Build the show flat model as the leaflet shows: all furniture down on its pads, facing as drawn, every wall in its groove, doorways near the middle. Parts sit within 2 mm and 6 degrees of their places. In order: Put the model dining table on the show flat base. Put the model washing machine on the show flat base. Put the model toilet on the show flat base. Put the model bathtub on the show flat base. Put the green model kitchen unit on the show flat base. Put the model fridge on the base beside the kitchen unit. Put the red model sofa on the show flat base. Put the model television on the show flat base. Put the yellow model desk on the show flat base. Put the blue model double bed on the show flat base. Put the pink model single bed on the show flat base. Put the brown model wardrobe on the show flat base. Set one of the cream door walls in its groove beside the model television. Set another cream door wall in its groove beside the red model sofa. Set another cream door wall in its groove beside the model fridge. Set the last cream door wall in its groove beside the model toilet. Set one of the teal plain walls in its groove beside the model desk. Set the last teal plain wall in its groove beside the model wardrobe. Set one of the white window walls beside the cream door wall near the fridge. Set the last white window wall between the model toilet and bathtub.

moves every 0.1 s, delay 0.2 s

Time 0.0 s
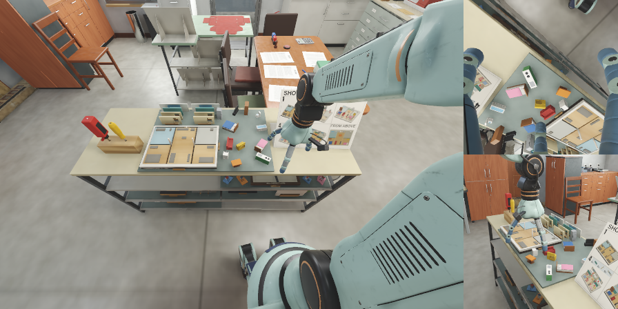C556 R550620334500600499401500483142t500418647i571541647m429541647e549506263

hold
R500496501
R500488501e500489500
R500480502501500500500e500479501
R499477503e500473502
R499481502e500475504
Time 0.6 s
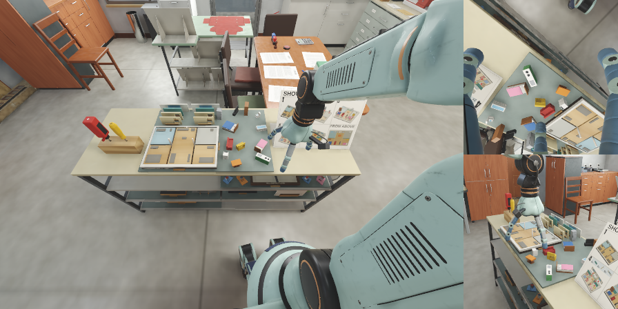C556 R549618335500600500401500483142t500418647i571541647m429541647e549507264

R500487499e500479505
R501496497499500500500e500489505
R501502497
hold
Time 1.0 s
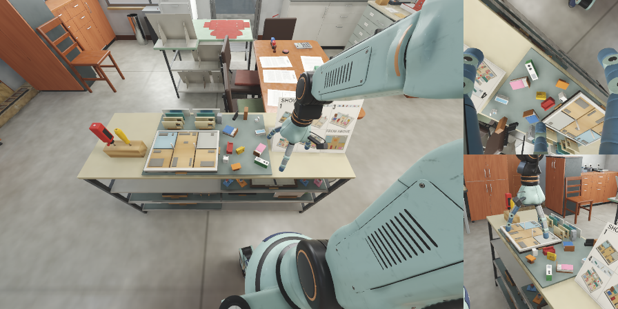C556 R549620335500600500401500483142t500418647i571541647m429541647e549506264

R500498498
hold
hold
B502502499
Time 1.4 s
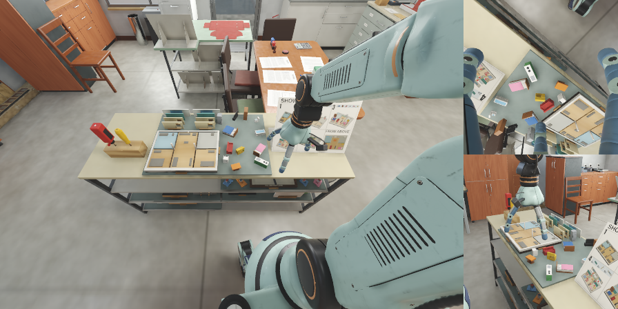C556 R549621335500600500401500483142t500418647i571541647m429541647e549505266

B504507497
B507513494
B511518492
B514522490
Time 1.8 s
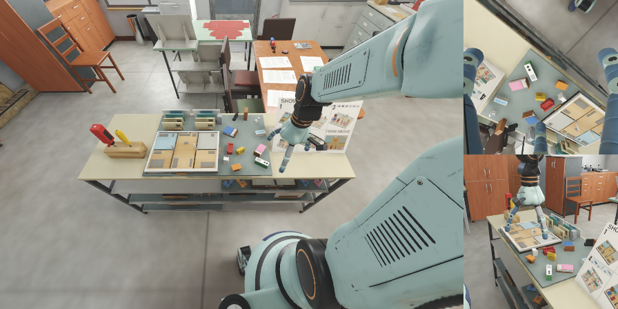C556 R549621335500600500401500483142t500418647i571541647m429541647e549505265

B516526488
B519530485
B521532484
B521534484
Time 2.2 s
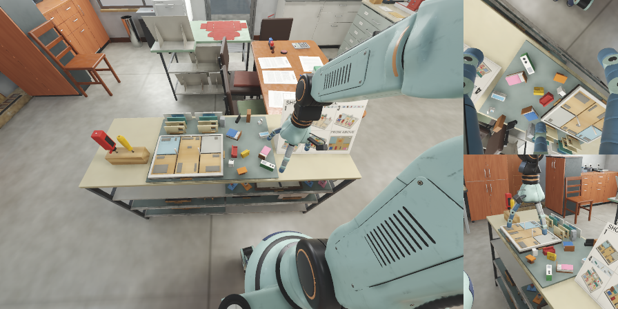C556 R549621335500600500401500483142t500418647i571541647m429541647e550505265

B522536483
B523536483
B522535484
B521534484
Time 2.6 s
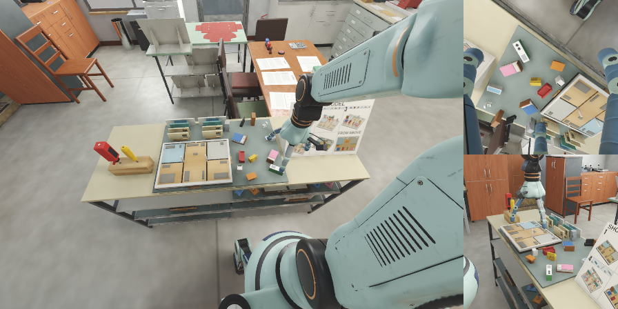C556 R549621335500600500401500483142t500418647i571541647m429541647e551505265

B520532485
B518530486
B516526488
B514522489
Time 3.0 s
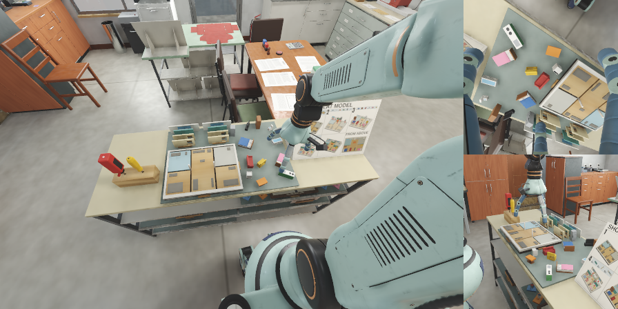C556 R549621335500600500401500483142t500418647i571541647m429541647e551505265

B511518491
B508513494
B505507497
hold
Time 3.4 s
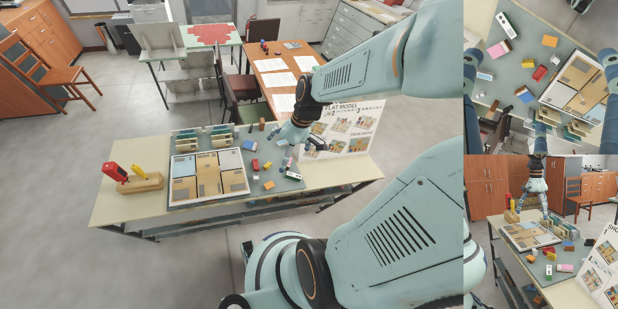C556 R549621335500600500401500483142t500418647i571541647m429541647e549505265

hold
hold
hold
hold
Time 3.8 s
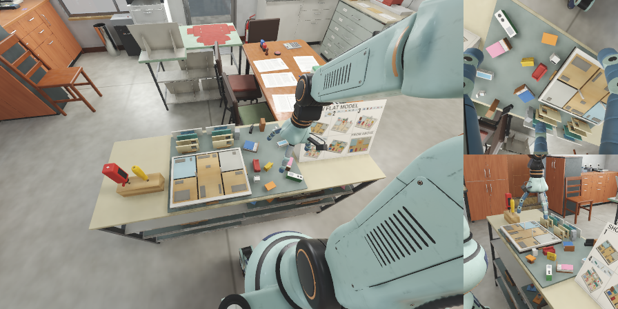C556 R549621335500600500401500483142t500418647i571541647m429541647e549505265

hold
hold
R500499496499495500500t500502500i498499500m502499500
R499499492498490500500t500512500i490494500m510494500
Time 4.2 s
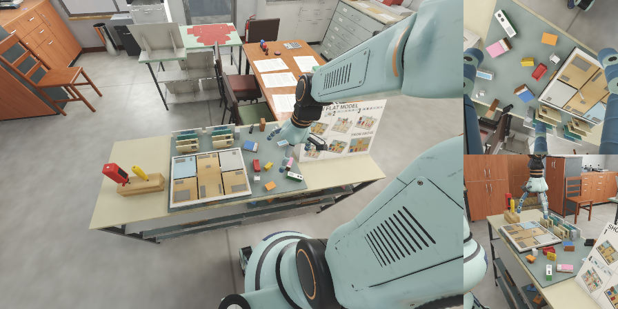C556 R549621335500600500401500483142t500418647i571541647m429541647e549505265

R498500491497487500500i490494500m510494500
R498505491497486500500t500510499i491495499m509495499
R499518492497489501500t500507499i491495499m509495499
R500534495498492501500t500506500i490495500m510495500
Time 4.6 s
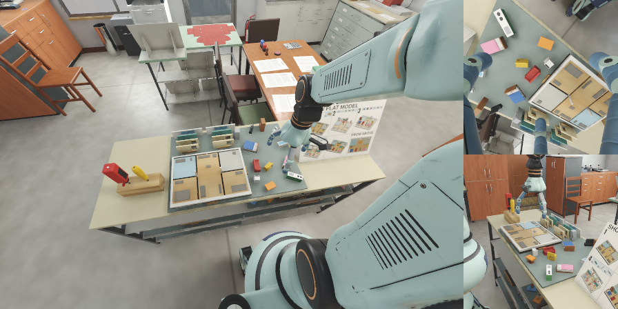C556 R549621332500600497405499468125t500429647i561535647m439535647e549505264

R500550498499495500500t500506500i489494500m511494500
R499561498499497500500t500506500i489494500m511494500
R499566499499498500500t500507500i490494500m510494500
R500567500500498500500t500508500i490494500m510494500
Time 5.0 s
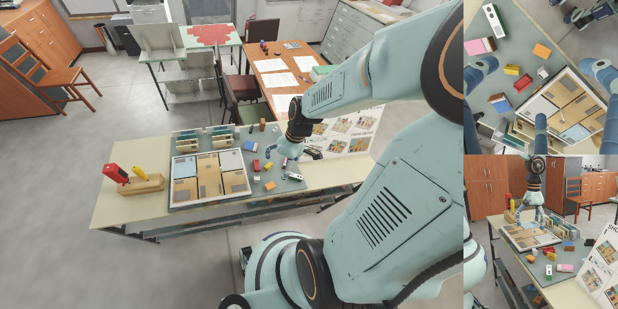C556 R549638329500600493409497458103t500437646i550529647m450529647e549508274

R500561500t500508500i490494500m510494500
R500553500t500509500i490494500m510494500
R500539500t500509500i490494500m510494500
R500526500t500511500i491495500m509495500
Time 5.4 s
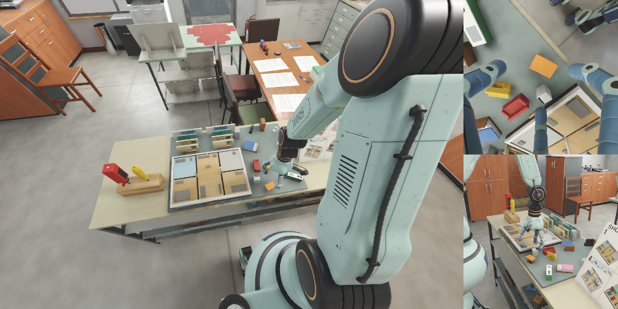C556 R548663329500600492410497456082t500445646i540523647m460523647e548520299

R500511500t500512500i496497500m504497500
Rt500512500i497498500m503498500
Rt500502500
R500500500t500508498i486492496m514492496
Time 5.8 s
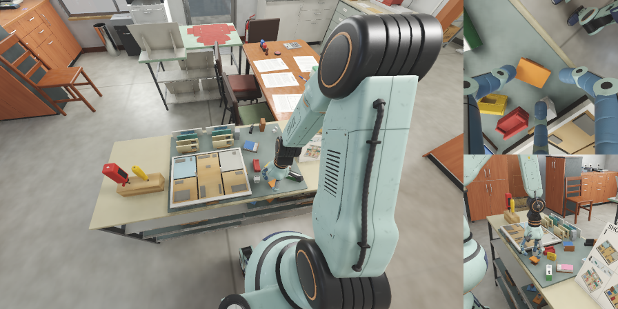C556 R548675329500600493410497456056t500460647i529517647m470517647e548528310

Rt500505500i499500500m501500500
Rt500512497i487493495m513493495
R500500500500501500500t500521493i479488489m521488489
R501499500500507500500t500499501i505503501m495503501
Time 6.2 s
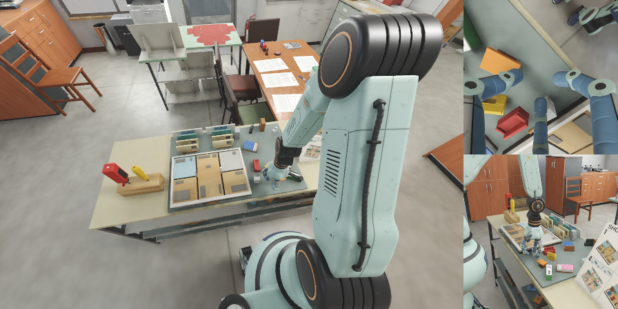C556 R548675329500600493410497456041t500468646i523513645m477513645e548528310

R502499501500514499500
R502499502500525498500i517510507m483510507
R502499502500534498500
R503500503500543497500
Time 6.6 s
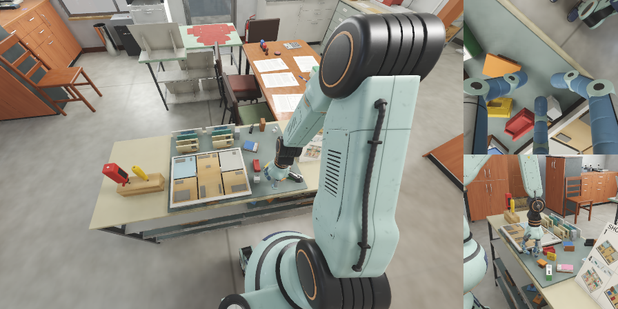C556 R549675329500600493404498471039t500471646i523513645m477513645e548528310

R504500503500550497500
R504500503500550497500
R504500503500551497500
R504500503500551497500
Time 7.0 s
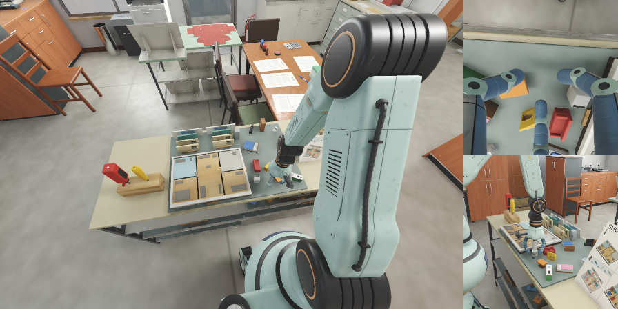C556 R550675330500600493407502537047t500468647i527516647m473516647e549528310

R504500504500551497500
R505500504500552497500
R505500503500552497500
R504500503500551497500
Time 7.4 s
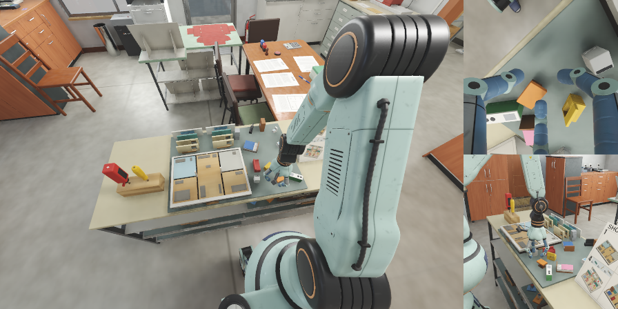C556 R552675332500600493460506591047t500468647i527516647m473516647e550528310

R504500503500551497500
R504500503499552497500
R504500503499550497500
R504500503500547497500
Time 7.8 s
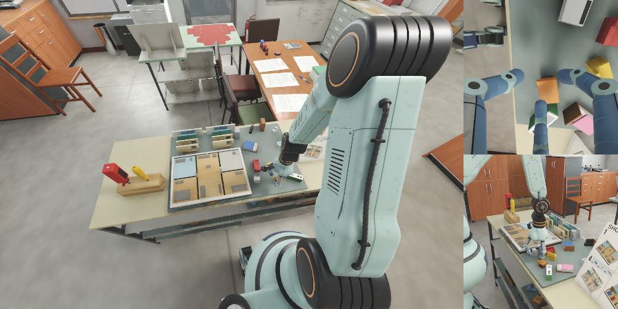C556 R554675333499600493536506593047t500468647i527516647m473516647e552529311

R503501502500541497500
R502501502500530498500
R501501501500518499500
R501501500500509499500
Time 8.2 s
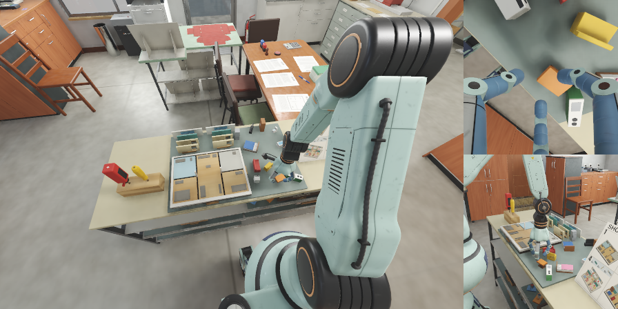C556 R555675334499600493586504552047t500468647i527516647m473516647e553529311

hold
hold
R500500501
R504505505500499500500
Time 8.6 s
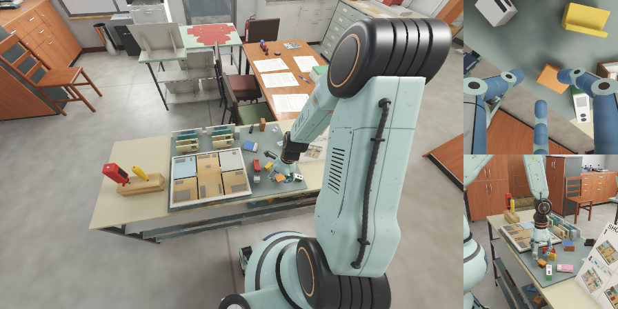C556 R556675334500600493591503541047t500468647i527516647m473516647e553530311

R508510508
R507514506500499501500
R503516502
R500511501
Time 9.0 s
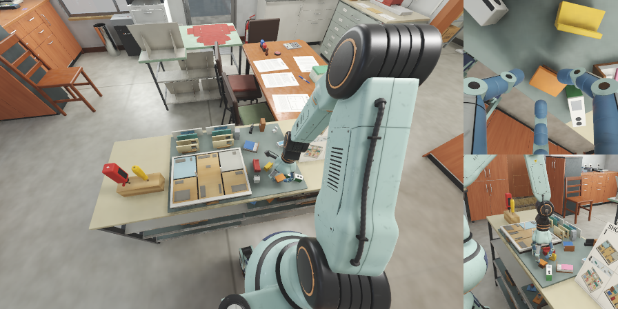C556 R558678337500600493591503542047t500468647i527516647m473516647e554532313

hold
hold
R500500499
hold
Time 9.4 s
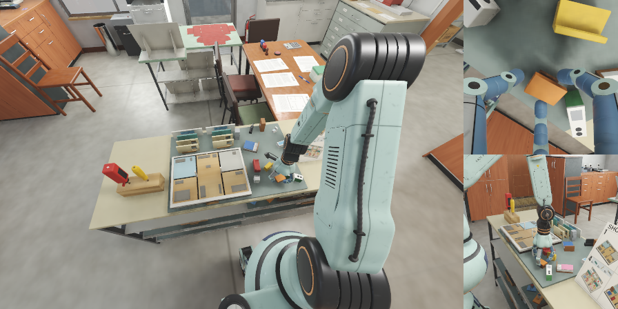C556 R558682337499600493591504542047t500468647i527516647m473516647e555535317

hold
Rt500512500i490494500m510494500
hold
Rt500504500i497498500m503498500
Rt500501498i495497497m505497497
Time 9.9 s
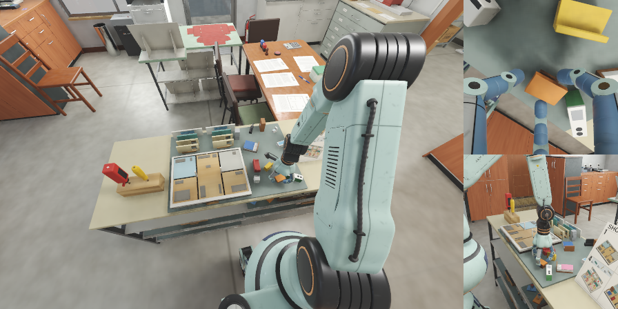C556 R558682337499600493591504542044t500470647i526515647m474515647e555535317

Rt500504497i491495495m510495495
Rt500507497i489494495m511494495
R500496500
R500489500
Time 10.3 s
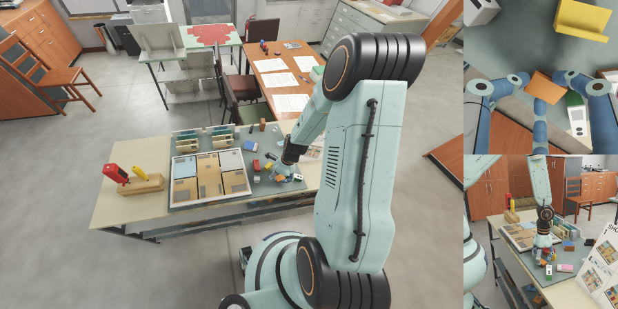C556 R558682337499600493591504542033t500476646i522511646m478512646e555535317

R498479500
R495468501i489496496
R486463503500501500500
R475461504500502499500
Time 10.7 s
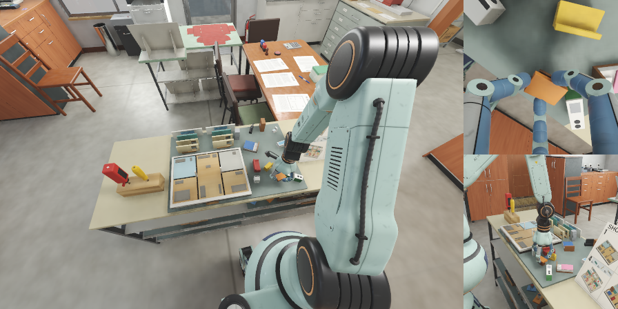C556 R558677337499600493591504542032t500477646i522511646m478511646e555531313

R463466506499503499500
R451474509499504500500
R443485512500505501500t500505498m511497496
R439492512500505501500
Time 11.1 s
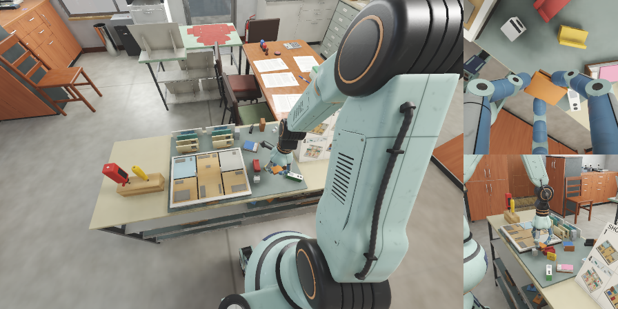C556 R550663338500600494591503540031t500477645i521511646m478511646e548521302

R438497512500505500500
R438500512500505500500
R439501512500505501500
R437500512500505501500
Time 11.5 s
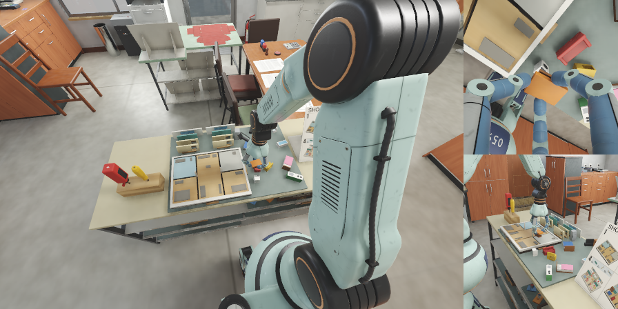C556 R522657344500600494594502533031t500478645i522511646m478511646e536522300

R439501512500505501500
R439503512500505501500
R441508511500505501500
R445515510500504501500
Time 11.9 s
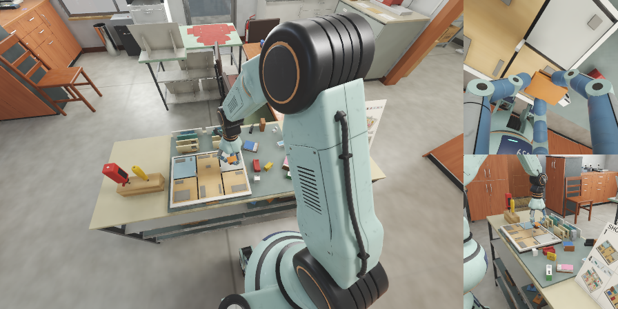C556 R495657349500600493597501526031t500478645i522511646m478511646e523528303

R453523509500503501500
R466530507501503501500
R481530505
R492525502
